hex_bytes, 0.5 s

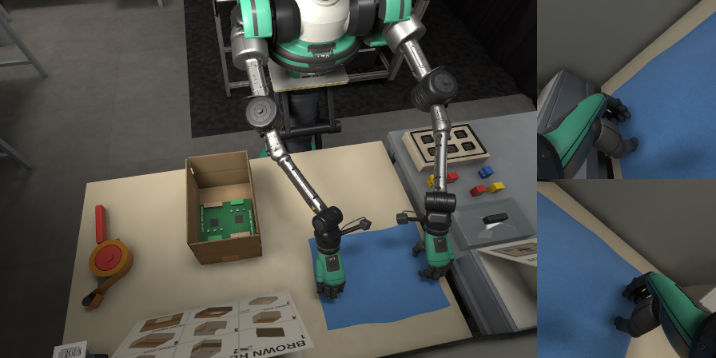R 183 896 196, 0 100 -1, 17 -1 -99, 39, tips 15 20 124, 21 75 126, 4 74 125, -12 74 122, -28 76 109. L 454 896 241, 1 100 -1, -17 1 99, 39, tips 15 -20 124, 21 -74 126, 4 -74 125, -13 -75 122, -27 -77 109. Base. Camera 1711, 0 86 51, 100 0 0

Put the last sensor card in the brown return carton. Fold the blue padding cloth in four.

8068007F6800800800C3E8128CA7DB7FF7A37EC80A7D37F68007D28007FC7D78008018027F7800800800BC48087677E57FB8507F57FB82E7F6800847800801848800800800800
